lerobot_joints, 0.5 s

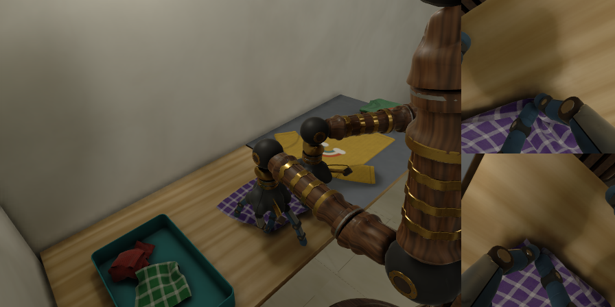R joints 60 23 -118 102 20 -91 -22, 411 -8 41, 0 0 -100, 14 99 0, 0, tips 0 -11 181, 116 0 177, 0 7 181, -116 0 177. L joints 4 -14 -12 109 -3 -94 -64, 424 168 42, 0 0 -100, -31 95 0, 0, tips 0 7 180, 116 0 177, 1 -11 180, -116 0 177. Torso joints 598. Base. Camera -43 625 778, 67 -48 -57, -63 -78 -8
{"right_j1.pos": 59.9, "right_j2.pos": 23.1, "right_j3.pos": -117.8, "right_j4.pos": 102.3, "right_j5.pos": 20.1, "right_j6.pos": -91.0, "right_j7.pos": -21.9, "right_grip.pos": 0, "right_thumb_x.pos": 0.0, "right_thumb_y.pos": -11.1, "right_thumb_z.pos": 180.7, "right_index_x.pos": 115.7, "right_index_y.pos": 0.0, "right_index_z.pos": 177.1, "right_middle_x.pos": 0.3, "right_middle_y.pos": 7.0, "right_middle_z.pos": 181.0, "right_ring_x.pos": -116.0, "right_ring_y.pos": 0.0, "right_ring_z.pos": 176.8, "left_j1.pos": 3.9, "left_j2.pos": -14.2, "left_j3.pos": -12.4, "left_j4.pos": 108.7, "left_j5.pos": -3.1, "left_j6.pos": -94.4, "left_j7.pos": -63.9, "left_grip.pos": 0, "left_thumb_x.pos": 0.0, "left_thumb_y.pos": 6.9, "left_thumb_z.pos": 180.2, "left_index_x.pos": 115.8, "left_index_y.pos": 0.0, "left_index_z.pos": 177.3, "left_middle_x.pos": 0.8, "left_middle_y.pos": -11.4, "left_middle_z.pos": 179.7, "left_ring_x.pos": -115.5, "left_ring_y.pos": 0.0, "left_ring_z.pos": 177.0, "t1.pos": 597.6, "forward.pos": 0.0, "left.pos": 0.0, "turn_left.pos": 0.0}

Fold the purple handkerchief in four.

{"right_j1.pos": 60.1, "right_j2.pos": 23.2, "right_j3.pos": -118.3, "right_j4.pos": 101.8, "right_j5.pos": 20.2, "right_j6.pos": -90.4, "right_j7.pos": -21.8, "right_grip.pos": 0, "right_thumb_x.pos": 0.0, "right_thumb_y.pos": 24.3, "right_thumb_z.pos": 154.4, "right_index_x.pos": 115.7, "right_index_y.pos": 0.0, "right_index_z.pos": 177.0, "right_middle_x.pos": 0.0, "right_middle_y.pos": -40.7, "right_middle_z.pos": 140.8, "right_ring_x.pos": -116.6, "right_ring_y.pos": 0.0, "right_ring_z.pos": 176.1, "left_j1.pos": 3.8, "left_j2.pos": -14.7, "left_j3.pos": -12.3, "left_j4.pos": 108.8, "left_j5.pos": -3.1, "left_j6.pos": -94.1, "left_j7.pos": -64.0, "left_grip.pos": 0, "left_thumb_x.pos": 0.0, "left_thumb_y.pos": -26.7, "left_thumb_z.pos": 154.4, "left_index_x.pos": 116.5, "left_index_y.pos": 0.0, "left_index_z.pos": 176.9, "left_middle_x.pos": 0.5, "left_middle_y.pos": 35.5, "left_middle_z.pos": 140.1, "left_ring_x.pos": -115.2, "left_ring_y.pos": 0.0, "left_ring_z.pos": 177.2, "t1.pos": 597.6, "forward.pos": 0.1, "left.pos": -0.2, "turn_left.pos": 0.0}
